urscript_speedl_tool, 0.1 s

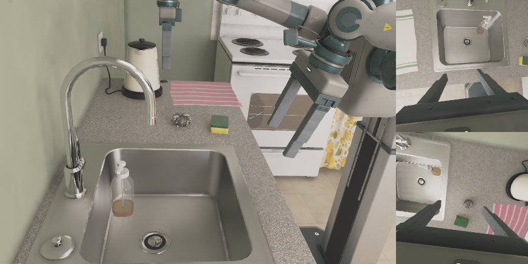R -83 310 1117, 0 100 0, -9 0 100, 128. L 198 325 648, -27 96 12, -16 -17 97, 92. Camera 1478, 3 45 89, 100 -7 0

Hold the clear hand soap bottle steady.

speedl(in_tool([0.001, 0.004, 0.001, 0.00, 0.00, 0.00]), a=5) # right
rq_move(0) # right
speedl(in_tool([-0.026, -0.011, 0.059, -0.13, 0.30, -0.11]), a=5) # left
rq_move(72) # left
